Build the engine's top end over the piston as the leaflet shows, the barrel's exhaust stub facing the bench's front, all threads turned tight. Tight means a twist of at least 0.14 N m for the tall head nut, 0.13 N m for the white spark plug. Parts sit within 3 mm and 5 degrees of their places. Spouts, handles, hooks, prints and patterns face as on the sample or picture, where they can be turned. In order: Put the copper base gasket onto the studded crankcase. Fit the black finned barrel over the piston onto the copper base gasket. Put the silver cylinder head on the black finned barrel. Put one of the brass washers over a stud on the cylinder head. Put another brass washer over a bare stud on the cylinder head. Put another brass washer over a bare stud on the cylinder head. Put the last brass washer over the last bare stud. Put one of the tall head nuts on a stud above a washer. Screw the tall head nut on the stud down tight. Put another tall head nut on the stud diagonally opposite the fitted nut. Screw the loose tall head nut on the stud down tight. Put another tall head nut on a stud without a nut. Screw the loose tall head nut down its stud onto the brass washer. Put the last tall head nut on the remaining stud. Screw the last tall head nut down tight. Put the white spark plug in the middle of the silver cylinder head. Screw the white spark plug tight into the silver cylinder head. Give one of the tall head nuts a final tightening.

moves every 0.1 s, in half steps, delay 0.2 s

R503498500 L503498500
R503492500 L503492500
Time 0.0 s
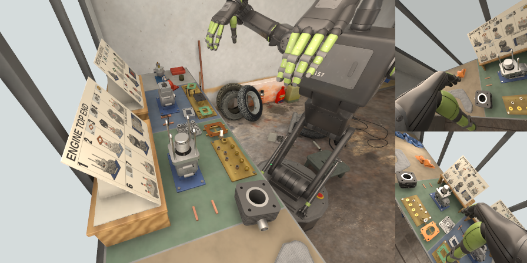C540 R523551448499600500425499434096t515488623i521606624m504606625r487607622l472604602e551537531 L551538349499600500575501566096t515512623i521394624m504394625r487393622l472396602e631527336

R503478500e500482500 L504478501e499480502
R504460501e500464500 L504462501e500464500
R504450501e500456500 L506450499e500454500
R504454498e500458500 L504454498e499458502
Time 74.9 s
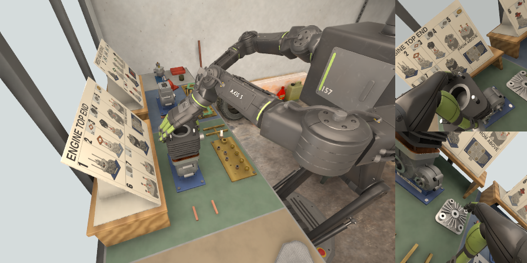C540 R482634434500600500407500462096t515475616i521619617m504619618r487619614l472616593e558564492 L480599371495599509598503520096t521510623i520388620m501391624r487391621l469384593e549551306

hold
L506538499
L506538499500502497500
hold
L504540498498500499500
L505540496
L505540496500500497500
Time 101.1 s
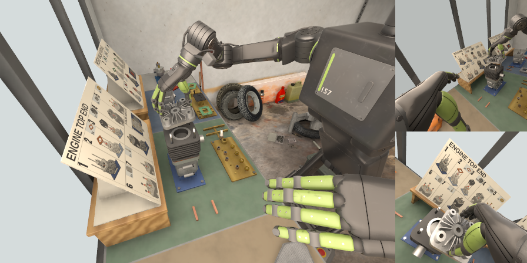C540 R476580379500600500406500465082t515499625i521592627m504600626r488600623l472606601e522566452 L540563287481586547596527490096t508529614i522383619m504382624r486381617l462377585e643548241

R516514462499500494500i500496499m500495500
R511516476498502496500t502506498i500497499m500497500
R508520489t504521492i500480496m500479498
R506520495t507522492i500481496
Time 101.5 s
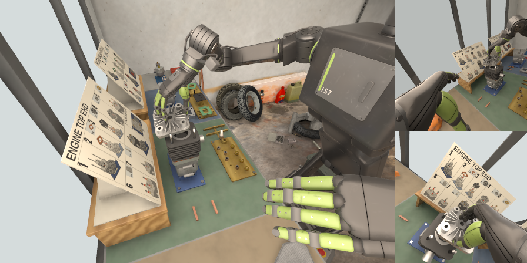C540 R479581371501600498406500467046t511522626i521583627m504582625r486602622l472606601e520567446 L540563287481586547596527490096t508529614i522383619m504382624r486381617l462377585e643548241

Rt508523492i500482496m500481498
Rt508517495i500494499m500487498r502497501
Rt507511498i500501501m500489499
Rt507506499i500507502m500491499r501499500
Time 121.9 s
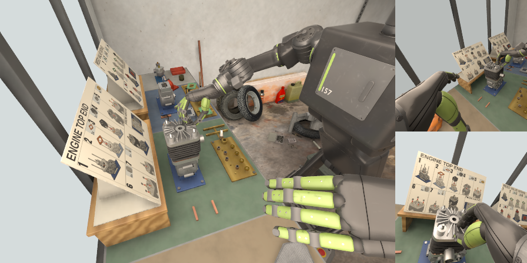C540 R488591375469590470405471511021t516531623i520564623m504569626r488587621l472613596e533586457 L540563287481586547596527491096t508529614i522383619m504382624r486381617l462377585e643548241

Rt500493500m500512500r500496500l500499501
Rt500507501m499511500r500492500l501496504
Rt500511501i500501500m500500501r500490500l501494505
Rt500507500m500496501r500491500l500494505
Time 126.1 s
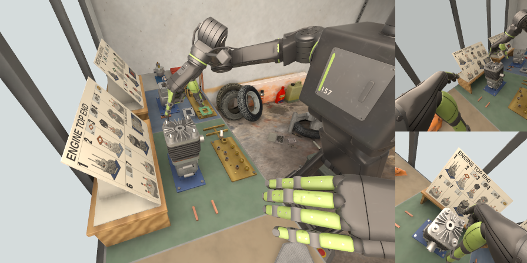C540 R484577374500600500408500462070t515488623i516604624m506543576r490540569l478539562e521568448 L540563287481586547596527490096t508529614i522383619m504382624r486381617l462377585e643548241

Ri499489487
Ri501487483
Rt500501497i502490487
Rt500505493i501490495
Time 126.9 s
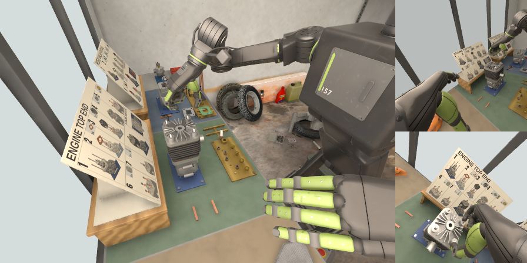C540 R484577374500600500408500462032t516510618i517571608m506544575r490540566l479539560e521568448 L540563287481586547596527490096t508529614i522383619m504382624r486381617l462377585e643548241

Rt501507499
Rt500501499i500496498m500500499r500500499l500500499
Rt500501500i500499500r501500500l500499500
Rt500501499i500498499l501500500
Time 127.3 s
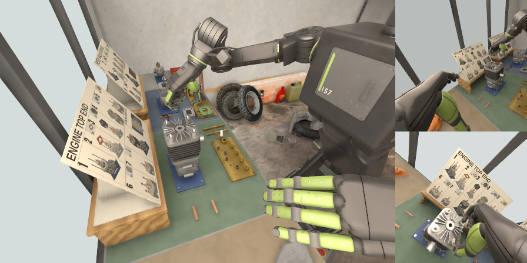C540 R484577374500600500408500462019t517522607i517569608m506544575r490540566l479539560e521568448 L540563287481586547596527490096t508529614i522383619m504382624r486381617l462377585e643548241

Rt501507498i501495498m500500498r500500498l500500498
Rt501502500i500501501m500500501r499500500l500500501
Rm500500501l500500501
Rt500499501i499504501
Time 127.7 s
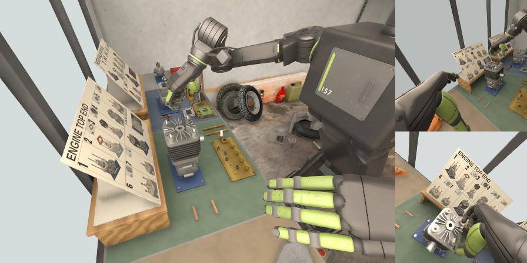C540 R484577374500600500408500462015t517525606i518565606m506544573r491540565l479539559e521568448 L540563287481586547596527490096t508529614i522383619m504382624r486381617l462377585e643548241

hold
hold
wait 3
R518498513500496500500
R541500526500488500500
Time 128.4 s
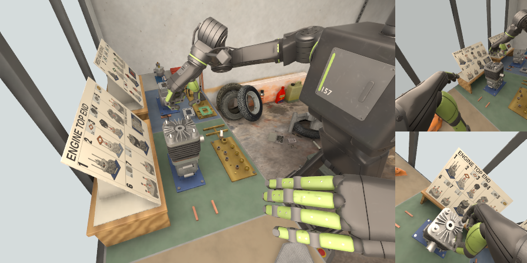C540 R484577374500600500408500462015t517526607i517569608m506544574r490540566l479539560e521568448 L540563287481586547596527490096t508529614i522383619m504382624r486381617l462377585e643548241

R566504542500480500500
R587508553498474499500e538504576
R592520557498470499500
R589540555500466497500
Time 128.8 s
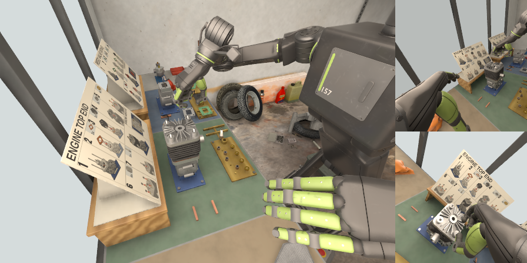C540 R492578378500600500411500454015t517526607i517569608m506544574r490540566l479539560e524569455 L540563287481586547596527490096t508529614i522383619m504382624r486381617l462377585e643548241

R578562546500466497500
R564580538500468497500
R553592533498468499500
R547596528500470500500
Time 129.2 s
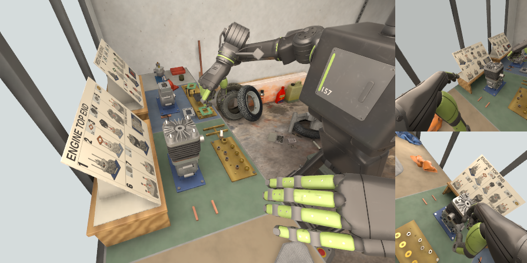C540 R511586389500600500424500435015t517526607i517569607m506544574r490540566l479539560e537571474 L540563287481586547596527490096t508529614i522383619m504382624r486381617l462377585e643548241

R544598525500470500500
R541598526498470499500
R541598526498472499500
R541598526498472499500
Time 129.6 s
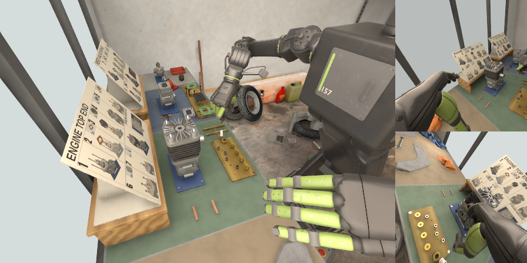C540 R521607396500600501442501419015t517526607i517569608m506544574r490540566l479539560e554569488 L540563287481586547596527490096t508529614i522383619m504382624r486381617l462377585e643548241

R534596521499476502500
R525592514499482502500
R515576506
R506554505
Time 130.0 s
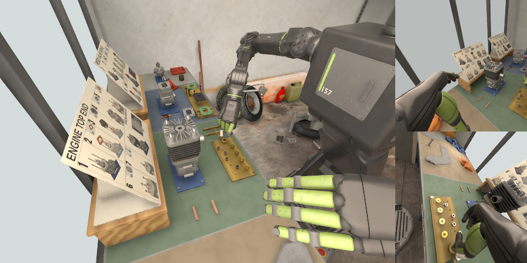C540 R529629401500600500460501408015t517526607i517569607m506544574r490540566l479539560e561566493 L540563287481586547596527490096t508529614i522383619m504382624r486381617l462377585e643548241

R502530501500498500500
hold
hold
hold
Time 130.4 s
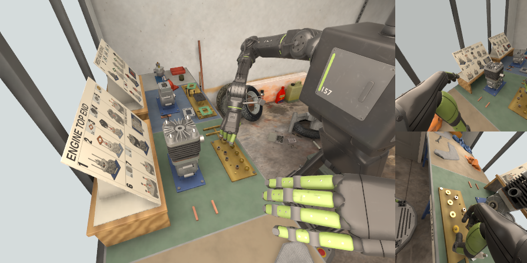C540 R531642402500600500464500407015t517526607i517569607m506544574r490540566l479539560e562571492 L540563287481586547596527490096t508529614i522383619m504382624r486381617l462377585e643548241

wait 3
R500498500
hold
hold
R498512496
R498526493
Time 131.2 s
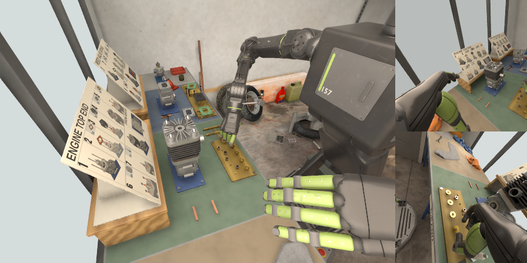C540 R531642402500600500464500407015t517526607i517569607m506544574r490540566l479539560e562571492 L540563287481586547596527490096t508529614i522383619m504382624r486381617l462377585e643548241

R499530494
R501526498
R502524501
R502520501
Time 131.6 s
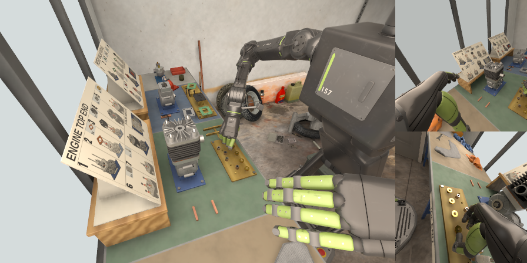C540 R530648401501600500465500407015t517526607i517569607m506544574r490540566l479539560e562576490 L540563287481586547596527490096t508529614i522383619m504382624r486381617l462377585e643548241

hold
hold
hold
R500500500
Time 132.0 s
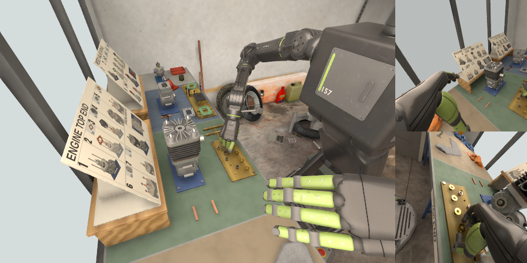C540 R530651401501600500464500407015t517526607i517569607m506544574r490540566l479539560e562577490 L540563287481586547596527490096t508529614i522383619m504382624r486381617l462377585e643548241

R500502500
R502502501
R502502501
R502504501
hold
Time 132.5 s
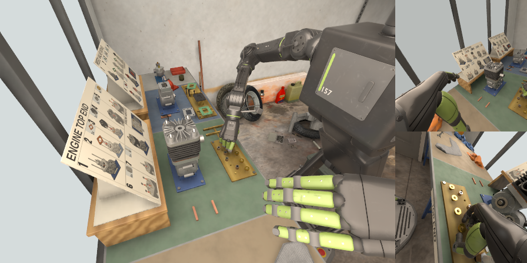C540 R530652401500600500464500407015t517526607i517569607m506544574r490540566l479539560e562578490 L540563287481586547596527490096t508529614i522383619m504382624r486381617l462377585e643548241

R502502501
R502504501
R502498501
Ri500500501
hold
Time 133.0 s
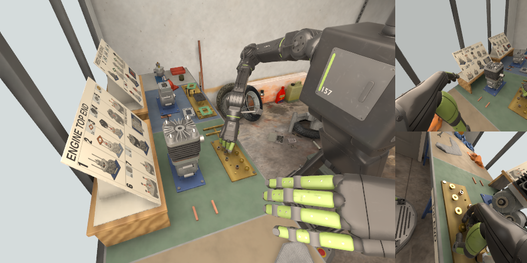C540 R530652401500600500464500407015t517526606i517568607m506544574r490540566l479539560e563578490 L540563287481586547596527490096t508529614i522383619m504382624r486381617l462377585e643548241

hold
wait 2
R500494500
R500490500
R502486501499502502500
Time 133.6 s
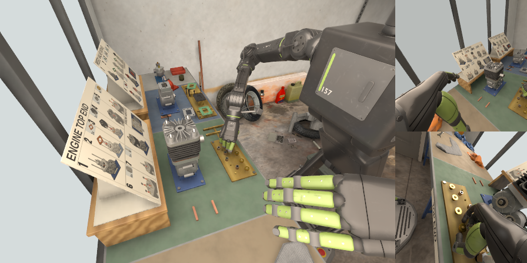C540 R530652401501600500464500407015t517525607i517568608m506544574r490540566l479539560e563578490 L540563287481586547596527490096t508529614i522383619m504382624r486381617l462377585e643548241

R502488501
R502492501500500500500
hold
hold
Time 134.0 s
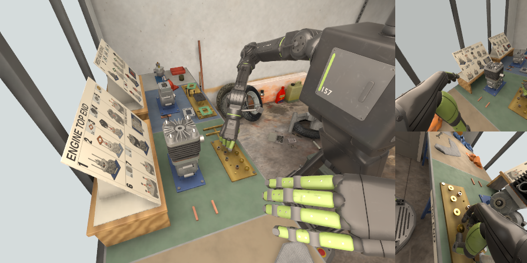C540 R530650401500600500464500407015t517525607i517568608m506544574r490540566l479539560e563577490 L540563287481586547596527490096t508529614i522383619m504382624r486381617l462377585e643548241

hold
Rt500505500i500495500
hold
Ri501495500
Rt500502500i501494500
hold
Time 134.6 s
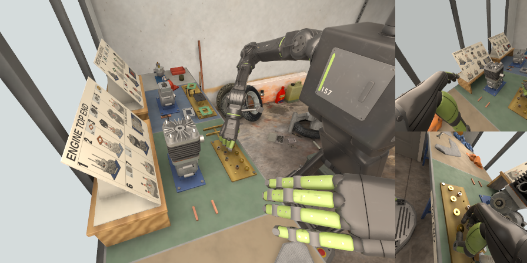C540 R530650401500600500464500407010t517529607i517565608m506544574r490540566l479539560e562577490 L540563287481586547596527490096t508529614i522383619m504382624r486381617l462377585e643548241

hold
Rt500501499i500497498l500500499
Rt500502498m500500498r500500498l500500498
Rt501504498i501495498m500500497r500500497l501500497
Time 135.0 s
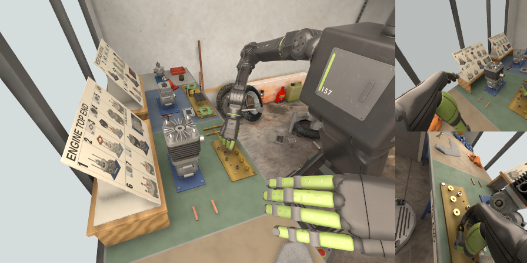C540 R530650401500600500464500407007t517530607i518561609m506543574r490540566l479539560e562577490 L540563287481586547596527490096t508529614i522383619m504382624r486381617l462377585e643548241

Rt500505498i501495498m500500497
Rt500505498i501494497m500500497r500500497l501501498
Ri501493497m500500497r500500497l500501498
Rt500506497i502492496m500500497l500500498
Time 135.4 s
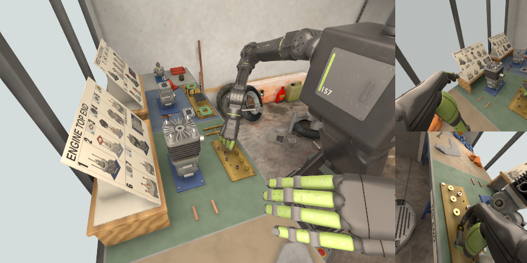C540 R530650401500600500464500407006t518531606i518561609m506544571r490540563l479539557e562577490 L540563287481586547596527490096t508529614i522383619m504382624r486381617l462377585e643548241

Ri502491496m500500497r500501497l500500498
R500496500
R500484500t499507497i501490495m500500497r500501498l500501498
R502466501t499509496i501489494r500501498
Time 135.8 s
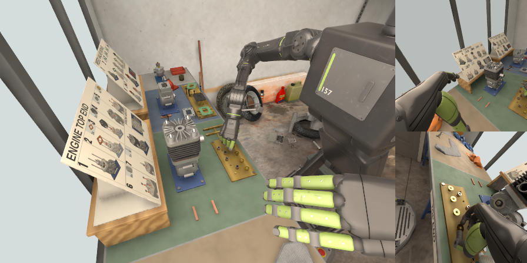C540 R530650401500600500464500407006t519531606i519561609m506544567r490541559l478540554e562577490 L540563287481586547596527490096t508529614i522383619m504382624r486381617l462377585e643548241

R502440501
R500416500m500501498r500501498l500501498
R491402496
R481400488
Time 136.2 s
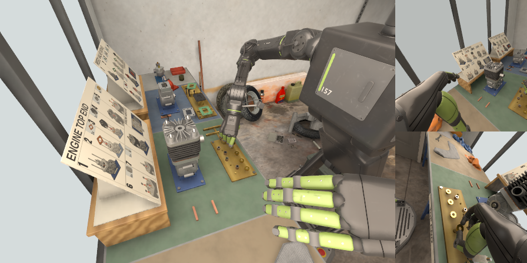C540 R530642401500600500464500407006t518531607i518561609m506544565r490542558l478541552e562572492 L540563287481586547596527490096t508530614i522383619m504382624r486381617l462377585e643548241

R472402481
R466402479
R462402477500500500500
R461404478
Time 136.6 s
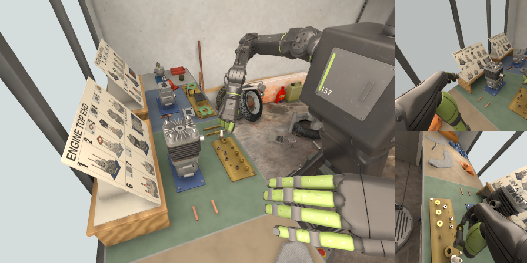C540 R525619398500600500464500407006t518531607i518560609m506545563r490542556l478542551e557567491 L540563287481586547596527490096t508530614i522383619m504382624r486381617l462377585e643548241

R461404478
R461404476
R453412469
R443422462502500501500
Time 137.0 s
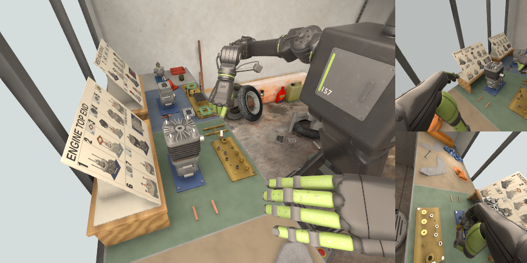C540 R516597392500600500464500407006t518531607i518560609m506545563r490542556l478542551e546570483 L540563287481586547596527490096t508530614i522383619m504382624r486381617l462377585e643548241

R432440454
R425458446
R419478441
R419494439
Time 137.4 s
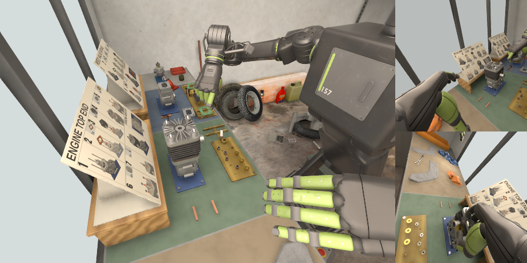C540 R505583385500600500464500407006t518531607i518560609m506545563r490542556l478542551e534571470 L540563287481586547596527490096t508530614i522383619m504382624r486381617l462377585e643548241

R417502437
R417504440500502503500
R424504445
R433504452
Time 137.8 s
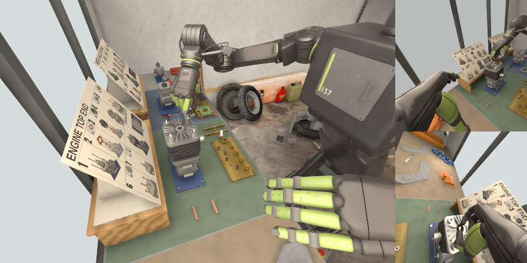C540 R485581370501600500464501407006t518531607i518560609m506545563r490542556l478542551e521569448 L540563287481586547596527490096t508530614i522383619m504382624r486381617l462377585e643548241

R451508465
R469510482498502503500
R486508495
hold
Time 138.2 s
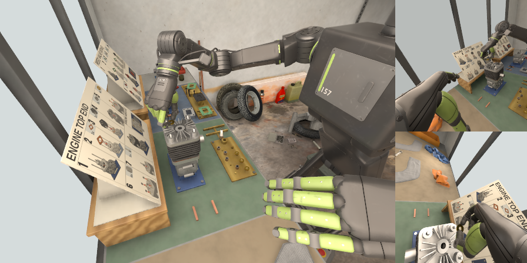C540 R473582360501600501463501407006t518531607i518560609m506545563r490542556l478542551e518567438 L540563287481586547596527491096t508530614i522383619m504382624r486381617l462377585e643548241

R500500503
hold
hold
hold
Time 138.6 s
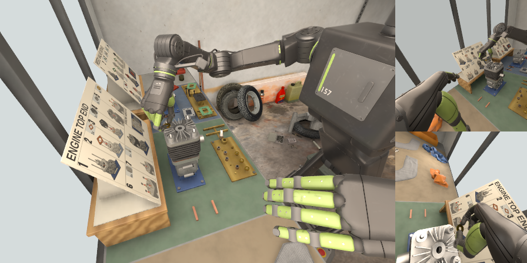C540 R471584359500600500463500407006t518531607i518560609m506545563r490542556l478542551e518568436 L540563287481586547596527490096t508530614i522383619m504382624r486381617l462377585e643548241

hold
hold
R502498504
R502498507
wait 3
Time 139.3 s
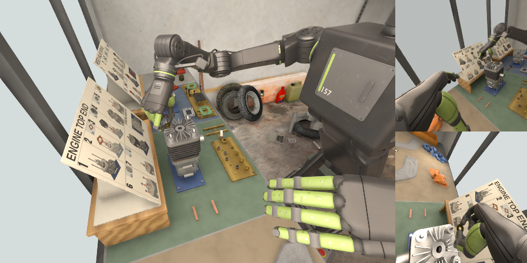C540 R471584360500600500462500407006t518531607i518560609m506545563r490542556l478542551e518568437 L540563287481586547596527490096t508530614i522383619m504382624r486381617l462377585e643548241

R504500501
R506504499501500498500
R506506499502500497500
R506506499502500494500
R506506499
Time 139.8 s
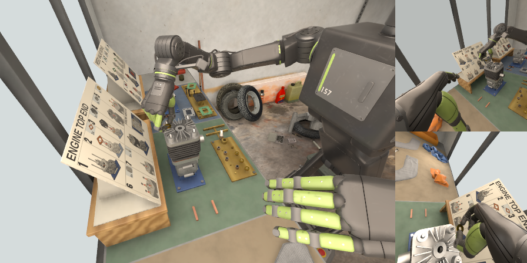C540 R471585359501600501462501407006t518531607i518560609m506545563r490542556l478542551e518568437 L540563287481586547596527490096t508530614i522383619m504382624r486381617l462377585e643548241

R506506499502500497500
R504508501502500497500
R503508500
R503508502
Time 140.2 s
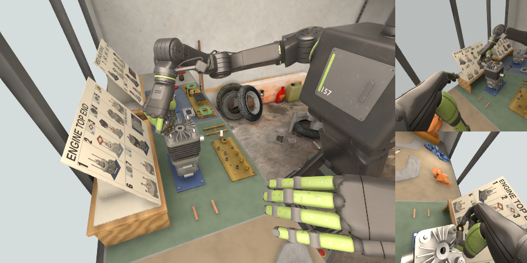C540 R472586359504600503463504407006t518531607i518560609m506545563r490542556l478542551e518568435 L540563287481586547596527490096t508530614i522383619m504382624r486381617l462377585e643548241

R503508502
R500508503
R500510503
R503508502
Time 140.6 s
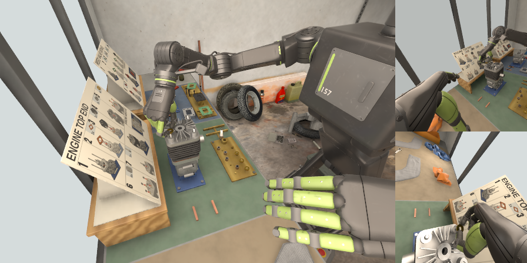C540 R473589358504600503463504407006t518531607i518560609m506545563r490542556l478542551e518569435 L540563287481586547596527490096t508530614i522383619m504382624r486381617l462377585e643548241

R503506502
R500504503
hold
R502504504t498509495r500501499
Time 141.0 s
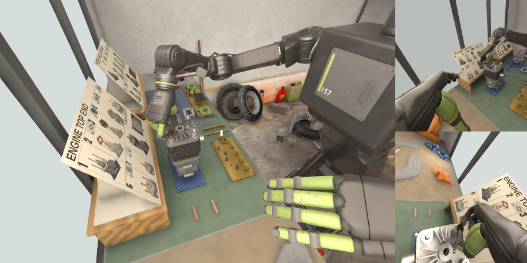C540 R473591358504600503463504407006t518531607i518560609m506545563r490542556l478542551e518571436 L540563287481586547596527491096t508530614i522383619m504382624r486381617l462377585e643548241

R502508504
R502510504
R502508504
R502506504
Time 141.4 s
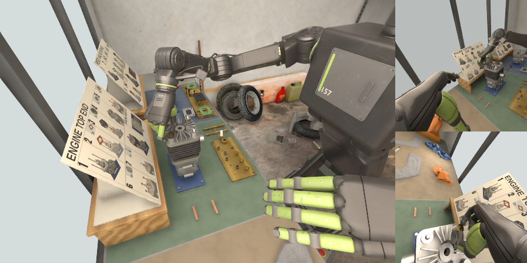C540 R473592358504600503463504407006t517531607i518561609m506545563r490543556l478542551e519571436 L540563287481586547596527491096t508530614i522383619m504382624r486381617l462377585e643548241

hold
hold
Rt500507496i502492496
R500500503500498500500t500502499i501497499
Rt500499500i500501500
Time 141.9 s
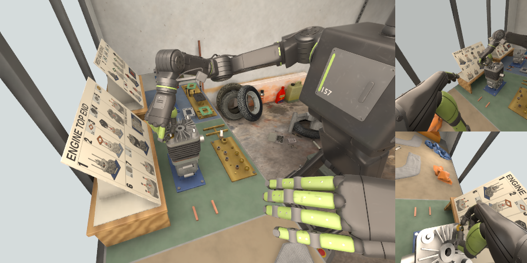C540 R473593358504600503463504407006t517531607i518561609m506545563r490543555l478542551e519572436 L540563287481586547596527491096t508530614i522383619m504382624r486381617l462377585e643548241

R502500504500500500500t500496501i499503500
Rt500494501i499506500
Rt500495500i499509500m500499505r500498504l501499504
Rt500498499i499508500m500498507r500499503l500499503
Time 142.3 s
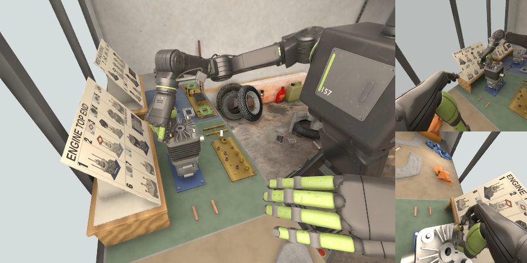C540 R473594358505600503463504407009t517529608i518562608m506545563r490543555l478542551e519572436 L540563287481586547596527490096t508530614i522383619m504382624r486381617l462377585e643548241

R502494501i499503500m500499507r500498506l501498505
R502482501i500499499m500500506r500499504l500499503e496486499
R502466501l500500503
R502444504i500499500m500501503r500500502l500500503
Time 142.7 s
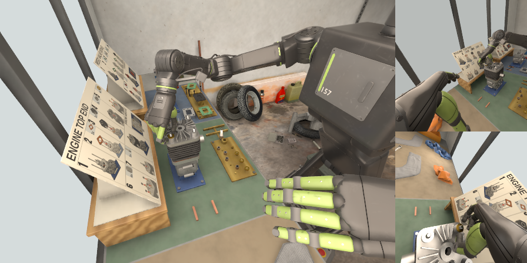C540 R473593358505600503463504407016t517525607i517570608m506543570r490541561l478540555e519572436 L540563287481586547596527490096t508530614i522383619m504382624r486381617l462377585e643548241

R511426506r500500502l501500502
R545440514m500500501r500500502
R582466524r500500502l500500501
R602488531r500500502
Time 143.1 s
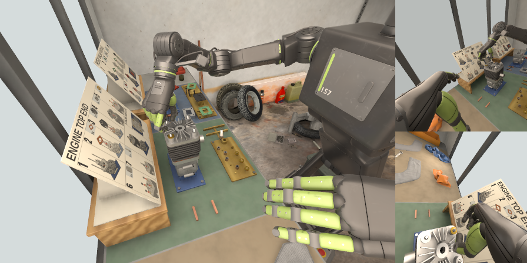C540 R474581359504600503463504407016t517526607i517569608m506544574r490540564l479539558e517566435 L540563287481586547596527490096t508530614i522383619m504382624r486381617l462377585e643548241

R608498533499500502500
R609506532
R607512528
R602530524498498499500
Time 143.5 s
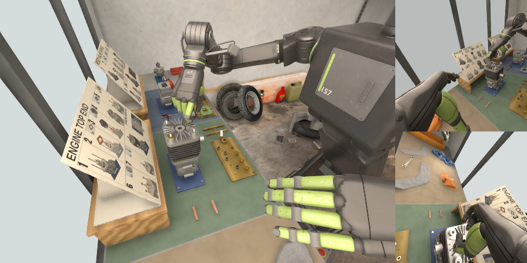C540 R496579365502600502463503407015t517526607i517569608m506543574r490540566l478539559e520569446 L540563287481586547596527490096t508530614i522383619m504382624r486381617l462377585e643548241

R593550520e529524547
R580572513e533534540
R567584508
R558592503499498502500
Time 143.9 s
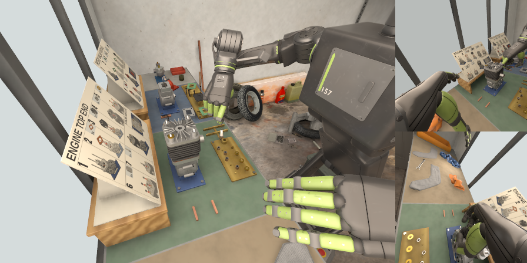C540 R518589369502600501463502407015t517526607i517569608m506543574r490540566l478539559e528575458 L540563287481586547596527490096t508530614i522383619m504382624r486381617l462377585e643548241

R552596501
R550596500
R550594500497500500500
R550594500
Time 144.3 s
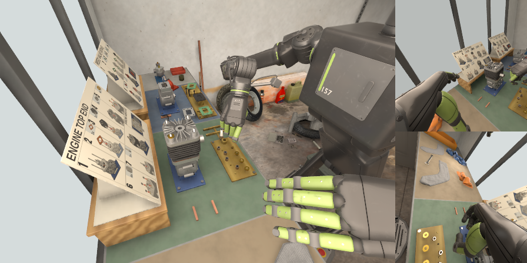C540 R528608369501600501464502407015t517526607i517569608m506543574r490540566l478539559e534583462 L540563287481586547596527490096t508530614i522383619m504382624r486381617l462377585e643548241

R547594501
R537590500499500502500
R524584501
R512566501
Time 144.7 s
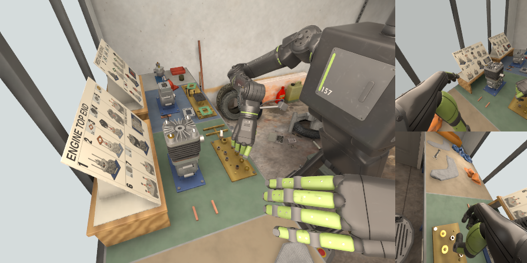C540 R539631369501600500464500407015t517526607i517569608m506543574r490540566l478539559e547595467 L540563287481586547596527490096t508530614i522383619m504382624r486381617l462377585e643548241

R503546502
R500524503
hold
hold
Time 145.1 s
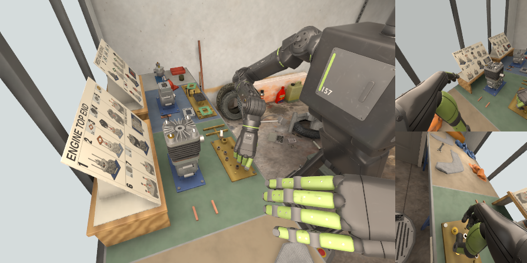C540 R541642369500600500464500407015t517526607i517569608m506543574r490540566l478539559e551599467 L540563287481586547596527490096t508530614i522383619m504382624r486381617l462377585e643548241

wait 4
R500498500
hold
hold
hold
R502510501
